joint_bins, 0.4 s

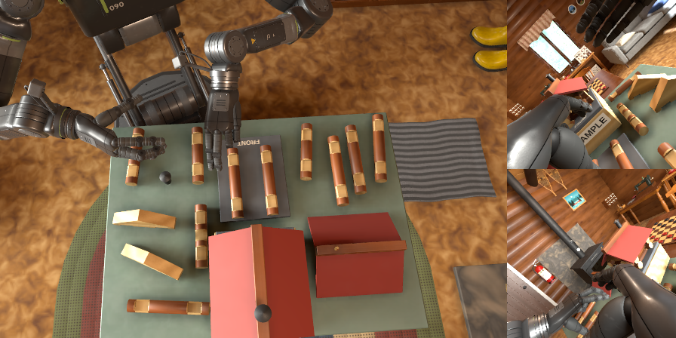R joints 31 45 -13 129 -104 46 -106, 438 -92 1080, -1 98 -18, 100 2 4, 96, tips 15 -12 123, 21 106 124, 4 106 125, -13 107 122, -28 104 102. L joints 63 34 -58 122 31 -71 40, 505 28 958, 36 -14 -92, -77 52 -38, 96, tips 15 12 123, 24 -105 124, 6 -106 125, -10 -40 66, -22 -39 60. Torso joints 244. Base. Camera 890 -84 1850, -32 17 -93, 46 89 0

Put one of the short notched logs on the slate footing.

128 128 128 128 128 128 128 255 128 128 128 128 128 128 128 128 128 128 128 128 128 128 128 130 125 125 128 134 122 130 255 128 128 128 128 128 128 128 128 128 128 128 128 128 128 128 128 128 128 128
